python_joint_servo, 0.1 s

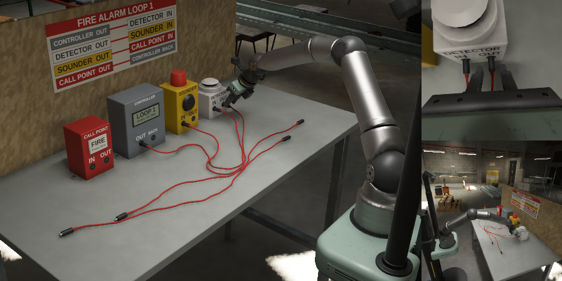R joints 40 48 36 76 -28 30 -1, 753 -206 59, 57 -1 -82, -1 -100 0, 32. Torso joints 461. Camera -378 1215 857, 58 -67 -47, -75 -66 0
arm.servo_j([0.704, 0.835, 0.631, 1.331, -0.496, 0.523, -0.013])
arm.gripper.move(0.032)
torso.move(0.461)

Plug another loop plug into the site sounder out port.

arm.servo_j([0.669, 0.737, 0.549, 1.419, -0.489, 0.489, 0.129])
